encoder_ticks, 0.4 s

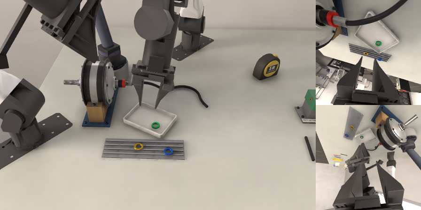R joints 35 -45 115 74 67 -41, 166 -176 215, 21 63 -75, -98 16 -14, 42. L joints 63 18 94 42 86 14, 235 -82 81, 14 -42 -90, 77 61 -16, 32. Camera 586 -431 491, -52 56 -65, 73 68 0
2445,1542,3355,2894,2807,1579,42,2759,2256,3117,2525,3029,2204,32

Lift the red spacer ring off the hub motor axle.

2445,1542,3355,2894,2807,1579,42,2722,2136,3178,2489,2920,2536,32
